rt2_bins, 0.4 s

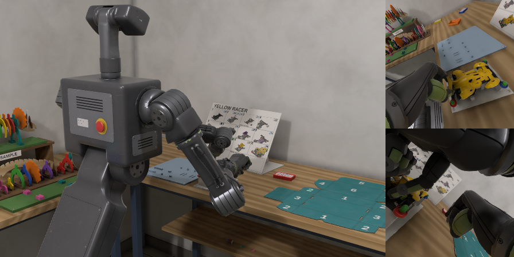R 589 -138 69, 70 -2 -72, 70 21 68, 0, tips 21 44 80, 17 47 124, 6 44 75, -10 40 66, -23 39 59. L 521 -15 56, 26 2 -97, 8 -100 0, 0, tips 13 -37 123, 17 -58 125, 7 -45 63, -11 -43 56, -22 -42 51. Base. Camera -905 -1023 664, 77 59 -23, 61 -80 0

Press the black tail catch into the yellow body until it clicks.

0 125 133 134 142 141 198 255 128 128 128 128 128 128 128 128 128 128 128 128 128 128 128 128 128 128 128 128 128 255 128 128 128 128 128 128 128 128 128 128 128 128 128 128 128 128 128 128
